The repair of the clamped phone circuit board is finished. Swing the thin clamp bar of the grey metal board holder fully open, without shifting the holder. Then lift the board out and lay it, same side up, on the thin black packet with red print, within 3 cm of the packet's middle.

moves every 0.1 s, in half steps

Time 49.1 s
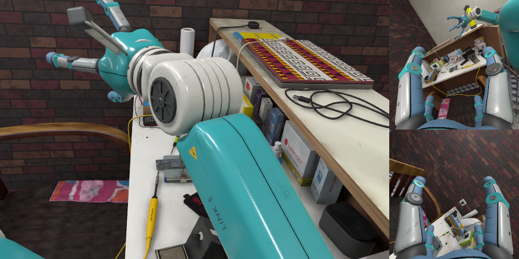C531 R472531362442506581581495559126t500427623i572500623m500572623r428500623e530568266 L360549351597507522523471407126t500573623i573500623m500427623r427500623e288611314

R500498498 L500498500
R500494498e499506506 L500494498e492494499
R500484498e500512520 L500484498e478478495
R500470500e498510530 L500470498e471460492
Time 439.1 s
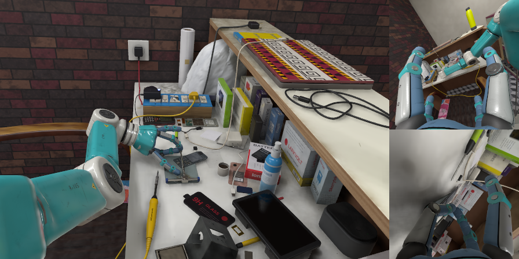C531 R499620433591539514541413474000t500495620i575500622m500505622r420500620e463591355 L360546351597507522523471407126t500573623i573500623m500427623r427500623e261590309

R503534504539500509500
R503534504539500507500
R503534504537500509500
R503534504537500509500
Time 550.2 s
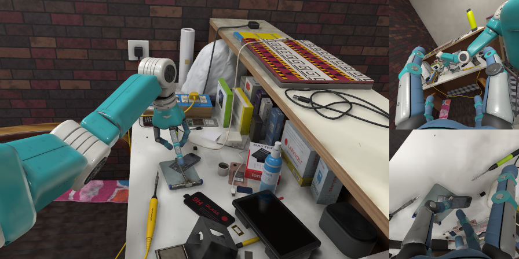C531 R497615429522597507595477522014t500487623i595500609m500514623r406500610e455577361 L360542352597507522523470407126t500573623i573500623m500427623r427500623e261584308

R503524494
R503522494
R502518496
R500510496
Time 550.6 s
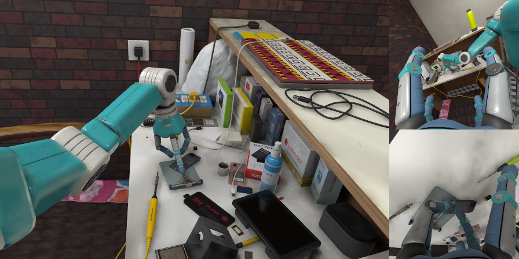C531 R497620428522597507595477522014t500487623i595500609m500514623r406500610e455580359 L360542352597507522523470407126t500573623i573500623m500427623r427500623e261584309

hold
hold
hold
R500500502
R500504504498500500500
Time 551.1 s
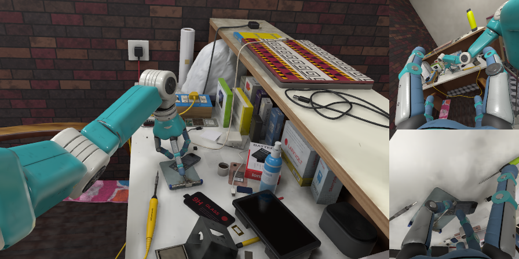C531 R497621428522597507595477522014t500487623i595500609m500514623r406500610e455580359 L360542352597507522523470407126t500573623i573500623m500427623r427500623e261584309

R502506502
R502506500
R500508500
R500508500
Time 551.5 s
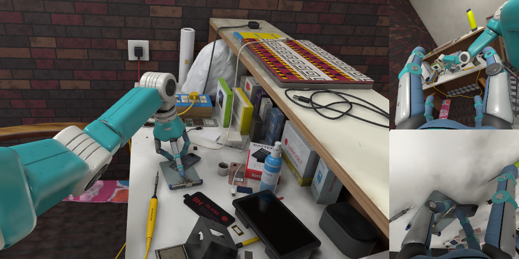C531 R497623429522597506595477522014t500487623i595500609m500514623r406500610e456579359 L360542352597507522523470407126t500573623i573500623m500427623r427500623e261584309

hold
hold
hold
R500498498498500500500t500505500m500494500r498500498
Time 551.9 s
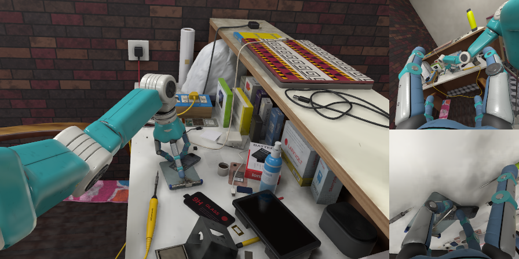C531 R497624429522597506595477522014t500487623i595500609m500514623r406500610e456579359 L360542352597507522523470407126t500573623i573500623m500427623r427500623e261584309

R500500498
R500502498t500505500
R500502498t500505500m500499499
R500502498t500504498m500490495
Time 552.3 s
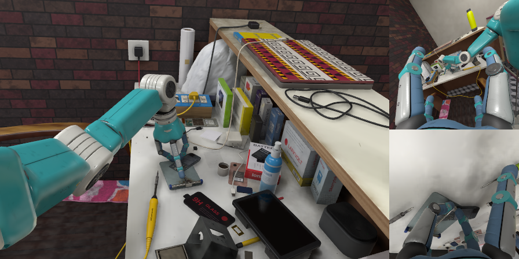C531 R497624429522597505595477522005t500492623i595500609m500511624r406500611e457579360 L360542352597507522523470407126t500573623i573500623m500427623r427500623e261584309

R500504498t500514490i499500501m500474482r500500499
R502504498t500523481i496500503m500463468r502500502
Rt500525479i493500505m500461463r505500504
Rt500524480i494500505m500463464r505500504
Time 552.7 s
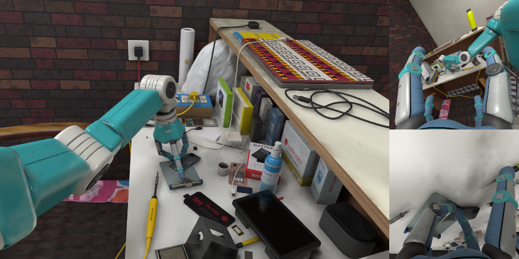C531 R497625429522597505595477522001t500494621i591500612m500509623r409500613e457579360 L360542352597507522523470407126t500573623i573500623m500427623r427500623e261584309

Ri495500504r505500503
Rt500523481i494500504m500463465r504500503
Rr503500502
Rr504500503
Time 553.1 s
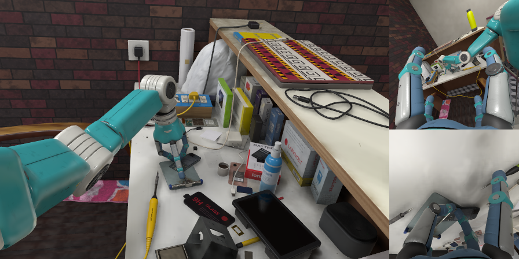C531 R497625429522597505595477522001t500494621i585500617m500509623r414500617e457579359 L360542352597507522523470407126t500573623i573500623m500427623r427500623e261584309

Ri495500503r502500501
hold
Ri495500503
hold
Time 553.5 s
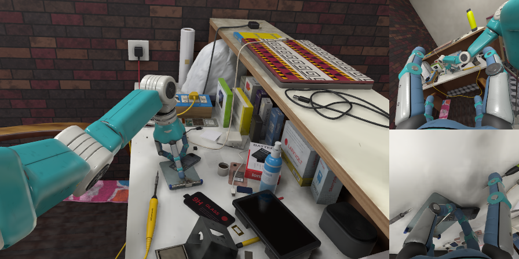C531 R497625429522597505595477522001t500494621i580500620m500509623r419500620e457579359 L360542352597507522523470407126t500573623i573500623m500427623r427500623e261584309

hold
hold
hold
hold
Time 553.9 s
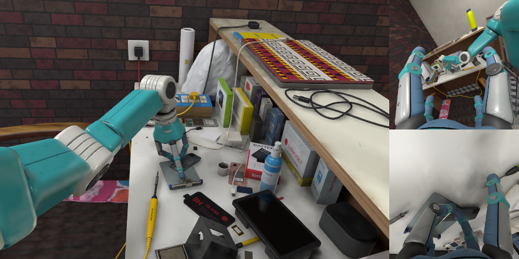C531 R497625429522597505595477522001t500494621i579500621m500509623r420500621e457579359 L360542352597507522523470407126t500573623i573500623m500427623r427500623e261584309

hold
hold
R502500500500504500500
R501498504500508500500
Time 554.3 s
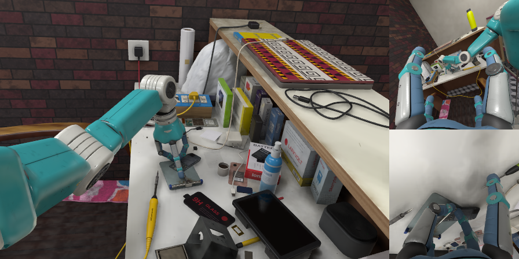C531 R497625429522597505595477521001t500494621i579500621m500509623r420500621e457579360 L360542351597507522523470407126t500573623i573500623m500427623r427500623e261584309

R503498506500508500500
R501498506500508500500
R501498506500508500500
R503498506500510500500
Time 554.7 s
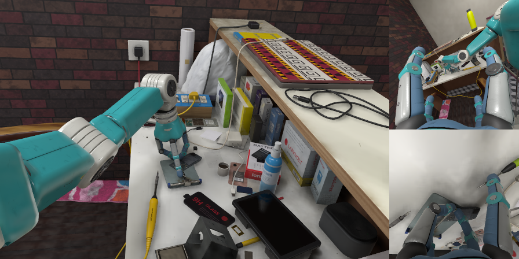C531 R498625430522597503596478515001t500494621i579500621m500509623r420500621e459576361 L360542352597507522523470407126t500573623i573500623m500427623r427500623e261584309

R505498505500510500500
R503498504500510500500
R503498504502510500500
R503498504502510500500
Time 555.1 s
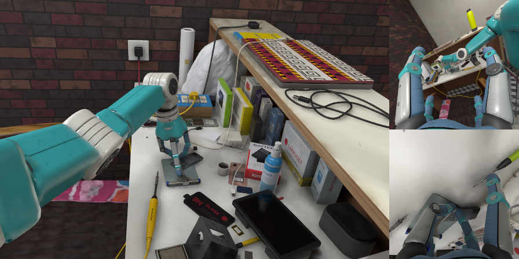C531 R498625431522597502597478507001t500494621i579500621m500509623r420500621e461573362 L360542352597507522523470407126t500573623i573500623m500427623r427500623e261584309

R503498504500510500500
R505498507500510500500t500522483m500462464
R505498507500510500500
R503498504500510500500
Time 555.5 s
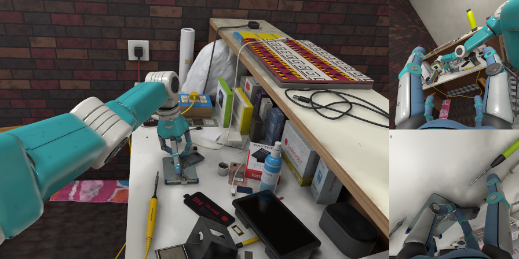C531 R499625433522597500597478500001t500494621i579500621m500509623r420500621e464567364 L360542352597507522523470407126t500573623i573500623m500427623r427500623e261584309

hold
hold
hold
R500500500500500498500
R500500498499500496500
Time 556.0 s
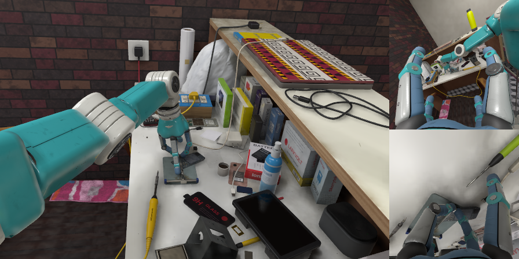C531 R499625433523597499597477499001t500494621i579500621m500509623r420500621e466565364 L360542351597507522523470407126t500573623i573500623m500427623r427500623e261584309

R498500498497500496500
R498502500495500493500
R498502500497498490500
R496504500500496486500
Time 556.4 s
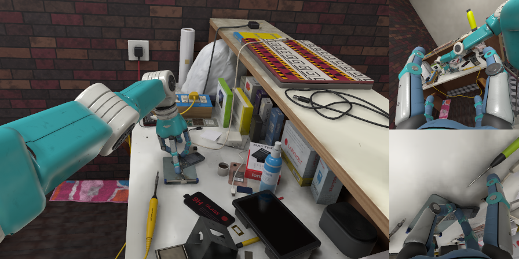C531 R499625433528596497596472500001t500495621i579500621m500509623r420500621e466563365 L360542351597507522523471407126t500573623i573500623m500427623r427500623e261584309

R494506499500496484500
R494506499500496484500
R494506499502498486500t500520484m500462462
R494508497500500484500
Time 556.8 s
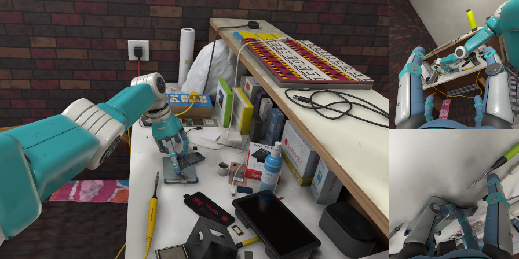C531 R499625433539592499592461502001t500496620i579500621m500510624r420500621e461569364 L360542351597507522523470407126t500573623i573500623m500427623r427500623e261584309

R494508497500500482500
R497510496500500482500t500518486m500461461
R497510496500500484500
R497510496500500484500t500517488m500460460
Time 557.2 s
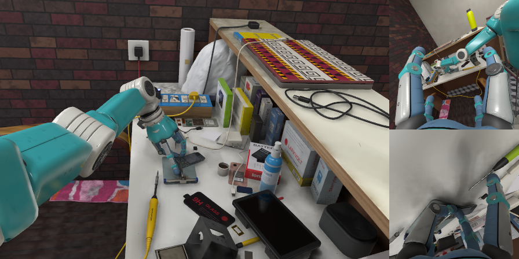C531 R498626433551586499586449501000t500497619i579500621m500511624r420500621e457572363 L360542351597507522523471407126t500573623i573500623m500427623r427500623e261584309

R497512496500500484500
R497512496502500484500t500515490
hold
Rt500513492m500459459
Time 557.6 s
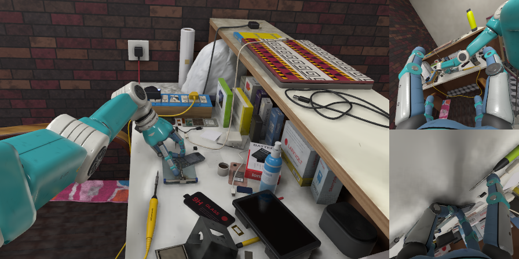C531 R498626433559581500581441501000t500499618i579500621m500512624r420500620e455575362 L360542351597507522523471407126t500573623i573500623m500427623r427500623e261584309

R498508498498500500500
Rt500512492m500458457
hold
hold
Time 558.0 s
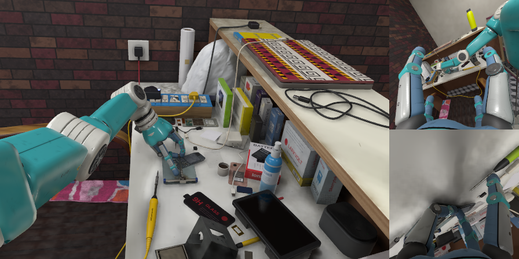C531 R498626433560580500580440501000t500499618i579500621m500512624r420500620e455574362 L360542351597507522523471407126t500573623i573500623m500427623r427500623e261584309

hold
Rt500511493m500458456
hold
hold
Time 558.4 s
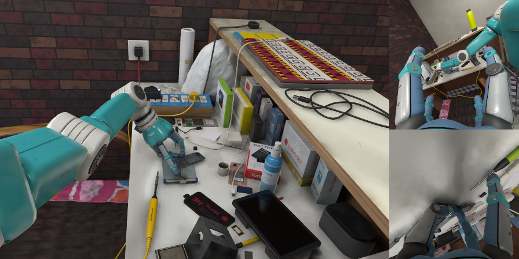C531 R498626433560580500580440501000t500499618i579500621m500512624r420500620e455574362 L360542351597507522523471407126t500573623i573500623m500427623r427500623e261584309

hold
Rt500510494m500457454
hold
hold
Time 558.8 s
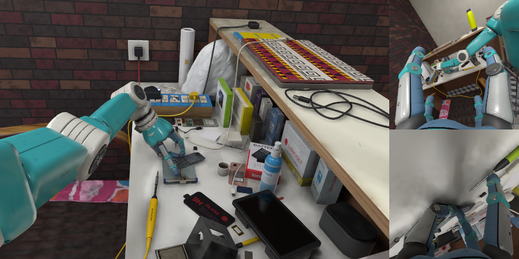C531 R498626433560580500580440501000t500499618i579500621m500512624r420500620e455574362 L360542351597507522523471407126t500573623i573500623m500427623r427500623e261584309

R500506496499502510500
R502504496498502520500
R504502497497500524500
R504500497497500524500t500511494m500458452
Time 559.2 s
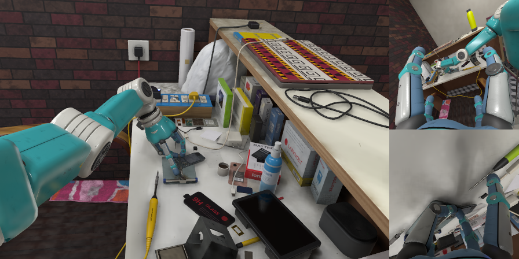C531 R498626433551586499586449501000t500497619i579500621m500511624r420500620e457572363 L360542351597507522523471407126t500573623i573500623m500427623r427500623e261584309

R504500497497500524500
R504500497499500524500
R504500497501500522500t500514492
R506498497501502522500
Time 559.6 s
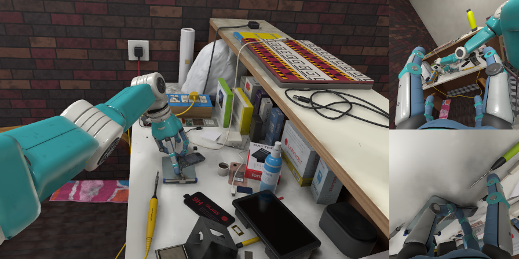C531 R499625433535594499594465501001t500495621i579500621m500510623r420500620e461569364 L360542351597507522523470407126t500573623i573500623m500427623r427500623e261584309

R506498497501502522500t500515490m500459453
R506498497502502520500
R502502496502502514500t500520485m500463458
R500504496t500528477m500468470
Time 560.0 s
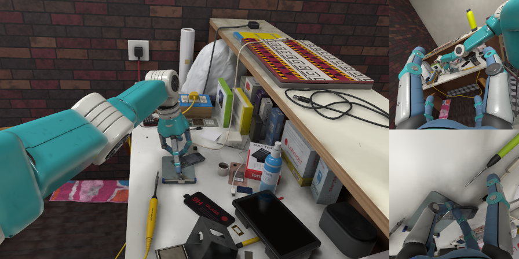C531 R500624433522597500597478500000t500490624i579500621m500504620r420500620e465566364 L360542351597507522523471407126t500573623i573500623m500427623r427500623e261584309

hold
hold
R502498500500500500500t500526479m500468468
hold
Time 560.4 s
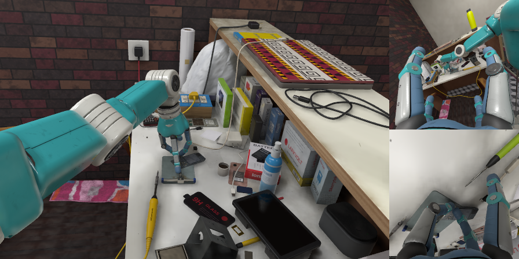C531 R499624433522598501598478500000t500494622i579500621m500505621r420500620e465566364 L360542351597507522523470407126t500573623i573500623m500427623r427500623e261584309

R502500498t500523482m500467467
hold
R500498498500500500500
hold
hold
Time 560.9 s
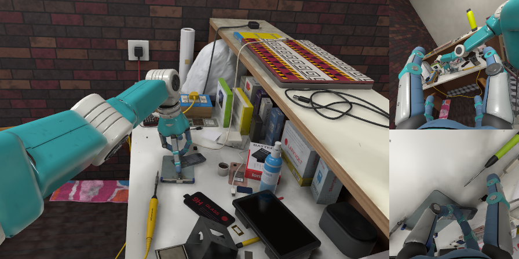C531 R499624434522597501597478500000t500497620i579500621m500506622r419500620e465566364 L360542352597507522523470407126t500573623i573500623m500427623r427500623e261584309

hold
Rt500519484m500467467
Rt500520482
Rt500519482m500468467
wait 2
Rt500517485i501500499m500470471r494500496
Rt500508493i508500495m500483485
Rt500494501i511500493m500502498r490500493
Rt500488504i514500490m500511503r485500488
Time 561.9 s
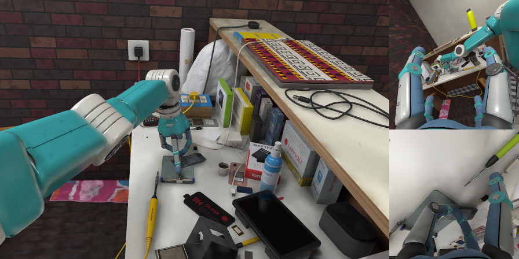C531 R500624434522597501597478500000t500495619i584500618m500505620r416500618e465566364 L360542352597507522523470407126t500573623i573500623m500427623r427500623e261584309

Rt500487505i511500492m500512504
Rt500490504i508500493m500510504r491500492
Rt500498501i505500496m500504501r495500496
R500500496500500502500m500501500r498500498
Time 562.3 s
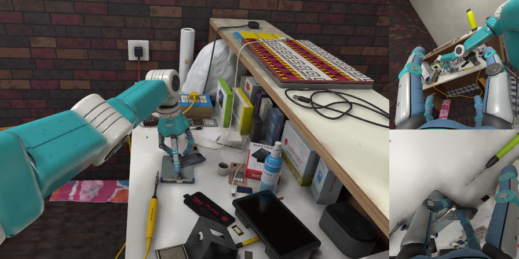C531 R499624434522598501598478500019t500483623i595500609m500516624r407500611e465566364 L360542352597507522523470407126t500573623i573500623m500427623r427500623e261584309

R501502494498500502500t500502500m500499500r498500498
R499500494t500502500r497500497
R499498496500500500500
Rt500501500r497500497
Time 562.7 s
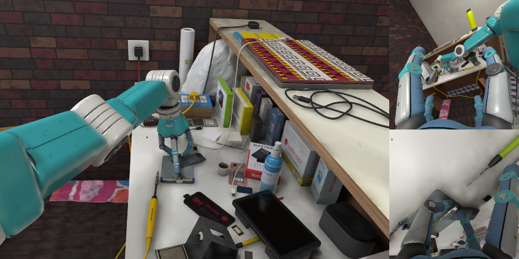C531 R499624433521598500598479500015t500486623i597500608m500515624r407500611e464567364 L360542352597507522523470407126t500573623i573500623m500427623r427500623e261584309

Rt500501501m500498500r497500497
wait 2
R500498498m500500499
Rt500499500
hold
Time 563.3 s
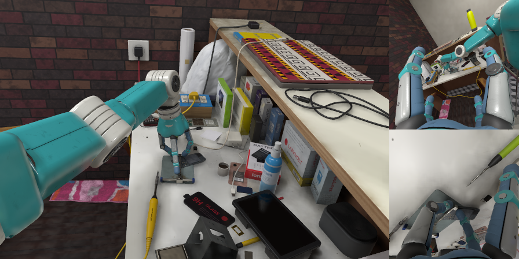C531 R499624433521598500598479500012t500488623i597500608m500514623r407500611e464567364 L360542352597507522523470407126t500573623i573500623m500427623r427500623e261584309

Rt500498500
R500498498502502502500
R500498498502506500500
R500498500500510500500
R502498500500510500500
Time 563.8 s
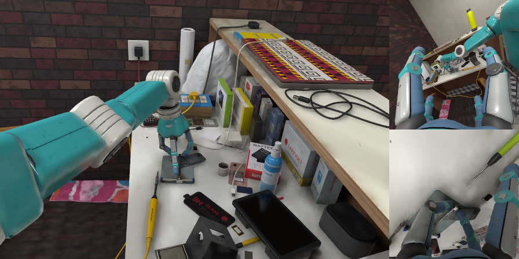C531 R499624433521598500598479496013t500487623i597500608m500514623r407500611e465566364 L360542352597507522523470407126t500573623i573500623m500427623r427500623e261584309

R504496500500508500500t500498501
Rt500498501
hold
hold
R500500498t500505500m500496500
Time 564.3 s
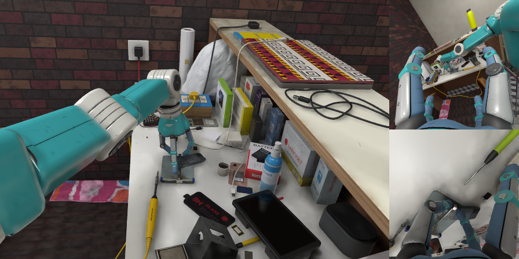C531 R499624433521598499597479492014t500486623i597500608m500514623r407500611e467564365 L360542352597507522523470407126t500573623i573500623m500427623r427500623e261584309

R500502498
R500504498t500505500m500496500
Rt500505500m500495500
R502504498t500503498m500493496
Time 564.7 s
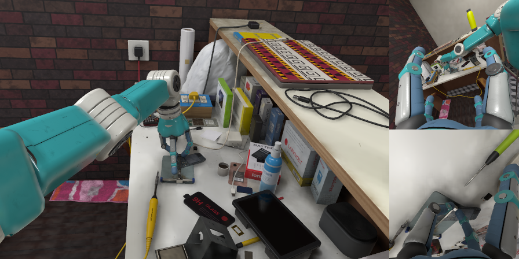C531 R499624433521598499598479492006t500492623i597500608m500511624r407500611e467564365 L360542351597507522523470407126t500573623i573500623m500427623r427500623e261584309

R502504498498502500500t500514491i497500503m500477485r499500499
R504504499t500522482i495500504m500466470r501500501
Rt500524480i495500504m500464466r504500503
Ri495500504r505500504
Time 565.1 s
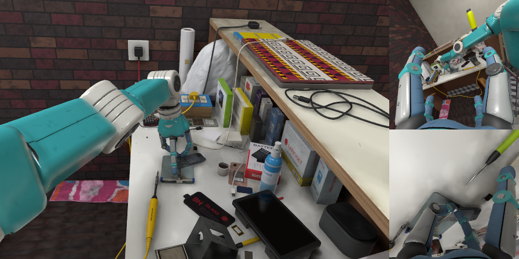C531 R499625433521598498597479492001t500494621i592500612m500509622r409500613e469560365 L360542351597507522523470407126t500573623i573500623m500427623r427500623e261584309

Ri495500504
Ri495500504r505500503
Rt500523482i494500504r503500502
Ri494500504
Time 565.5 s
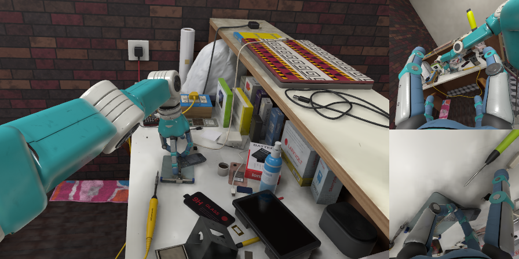C531 R499625433521598498597479492001t500495621i587500616m500509622r415500617e470560365 L360542352597507522523470407126t500573623i573500623m500427623r427500623e261584309

Rt500522482r504500502
Ri495500503
hold
Rr504500502
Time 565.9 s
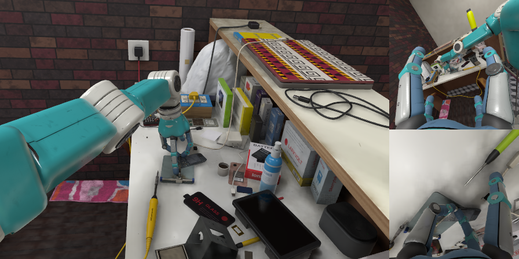C531 R500625433521598498597479492001t500495621i581500620m500509622r419500619e470560365 L360542352597507522523470407126t500573623i573500623m500427623r427500623e261584309

hold
Ri498500501r504500502
hold
hold
Rr502500501
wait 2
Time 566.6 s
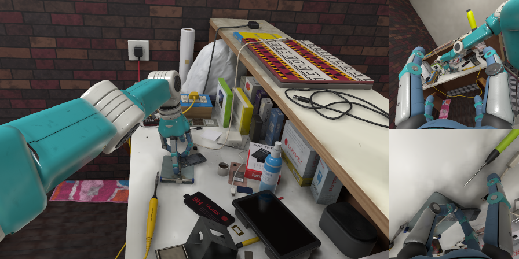C531 R500625433521598498597479492001t500495621i579500621m500509622r423500622e470560365 L360542352597507522523470407126t500573623i573500623m500427623r427500623e261584309

R498500498500498500500
R498500498500496500500
R498500498500494500500
R498500498500494500500
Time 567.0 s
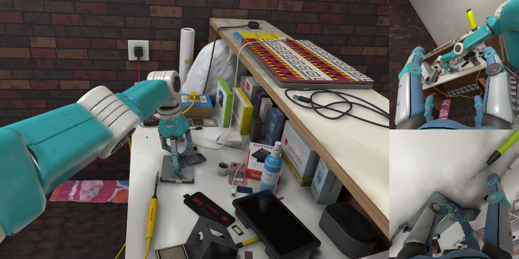C531 R499625433521598499598479494001t500495621i579500621m500509622r423500622e468563365 L360542352597507522523470407126t500573623i573500623m500427623r427500623e261584309

R498500498500494500500
R498500498500494500500
R498500498500494500500
R500500498500494500500
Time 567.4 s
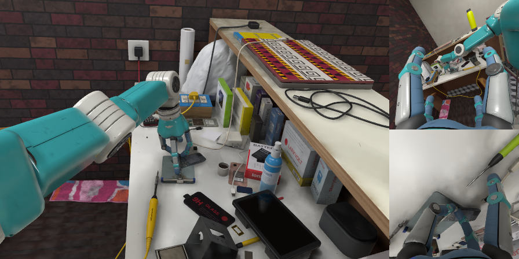C531 R499625433522598499598478498001t500495621i579500621m500509622r423500622e466565365 L360542352597507522523470407126t500573623i573500623m500427623r427500623e261584309

hold
hold
R500498498500496500500
R500498498502494502500t500522484i499500500m500464466
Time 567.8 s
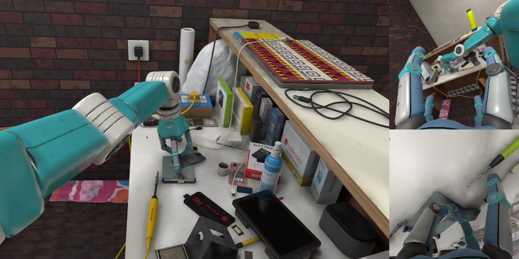C531 R499625433521598500598479500001t500495621i579500621m500509622r423500622e465566364 L360542352597507522523470407126t500573623i573500623m500427623r427500623e261584309

R500498498502494500500
R500498498500494500500
R500498500500492500500t500522483i497500501m500464465
R502498500502492500500
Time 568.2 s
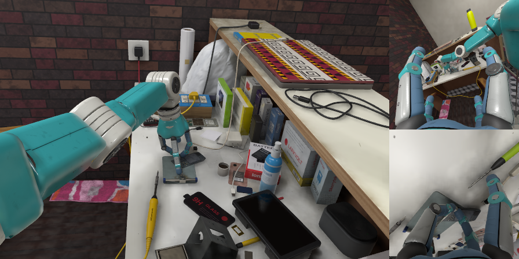C531 R499625433521598501598479505001t500495621i577500621m500509622r423500622e464567364 L360542352597507522523470407126t500573623i573500623m500427623r427500623e261584309

hold
hold
R500498498500502500500
R500498500500506500500
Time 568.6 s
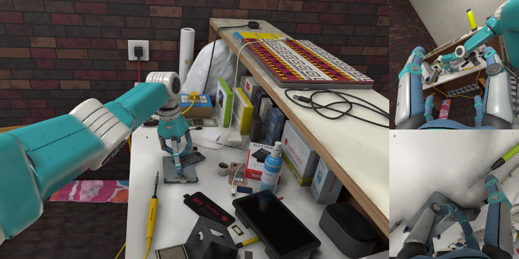C531 R499625433521598501598479504001t500495621i575500622m500509622r423500622e464568364 L360542352597507522523470407126t500573623i573500623m500427623r427500623e261584309

R500498500500508500500
R500500498500508500500
hold
hold
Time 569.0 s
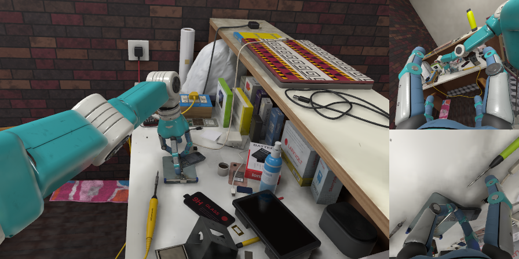C531 R499625433521598500598479500001t500495621i575500622m500509622r424500622e465566364 L360542352597507522523470407126t500573623i573500623m500427623r427500623e261584309

R500500498498502498500
R500500500497502494500
R500502500495502493500
R500502500497502494500
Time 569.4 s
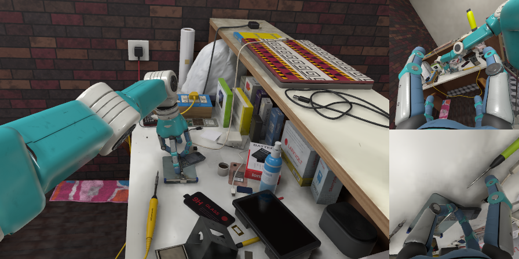C531 R499625433524597497597476499001t500495621i575500622m500509622r424500622e468561365 L360542351597507522523471407126t500573623i573500623m500427623r427500623e261584309

R498504498499500490500
R496504498500498486500
R494504497500496484500
R494506499500496482500t500520485m500463464r501500500
